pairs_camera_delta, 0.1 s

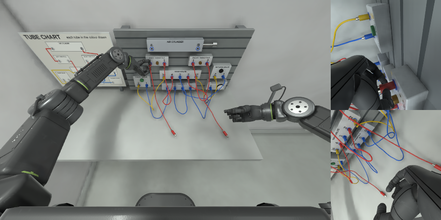R 238 6 498, -99 7 8, 8 5 100, 14, tips 14 21 91, 14 58 92, 5 37 62, -8 34 56, -18 33 50. L -74 -241 670, 85 -41 34, 0 -63 -77, 1, tips 13 -30 89, 15 -49 92, 5 -38 53, -9 -36 47, -19 -35 42. Base. Head 0 52. Camera 612, 0 -62 -78

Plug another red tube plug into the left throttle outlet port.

R: position x=+0 y=-1 z=+2 grip=+1 thumb thumb_x=+0 thumb_y=-1 thumb_z=+1 index index_x=+0 index_y=+0 index_z=+0 middle middle_x=+0 middle_y=+0 middle_z=+0 ring ring_x=+0 ring_y=+0 ring_z=+0 little little_x=+0 little_y=+0 little_z=+0 | L: position x=-1 y=+0 z=-1 rotation rx=+0.3 ry=+0.0 rz=-0.2 grip=-1 thumb thumb_x=+5 thumb_y=-11 thumb_z=-5 index index_x=+3 index_y=+14 index_z=-9 middle middle_x=+0 middle_y=+0 middle_z=+0 ring ring_x=+0 ring_y=+0 ring_z=+0 little little_x=+0 little_y=+0 little_z=+0 | base forward=+0 left=+0 turn_left=+0.0 | head pan=+0.0 tilt=-0.1
